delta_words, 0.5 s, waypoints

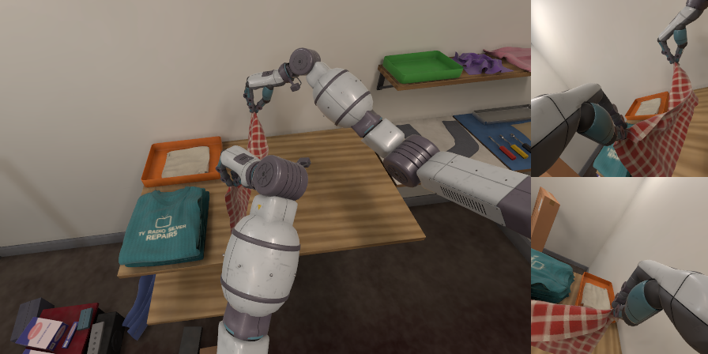R -80 535 906, -33 94 11, -91 -34 23, 0, tips 20 47 153, 30 59 154, 7 59 153. L -122 538 538, -31 90 30, 64 43 -63, 0, tips 22 -48 154, 31 -64 155, 4 -57 152. Base. Camera 1660, -5 71 71, 100 6 0

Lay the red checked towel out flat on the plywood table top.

R right 0 tipaway 0t507538482i498476487m499488494 L right 0 tipaway 0t504459480i497529486m502508495 B499423558
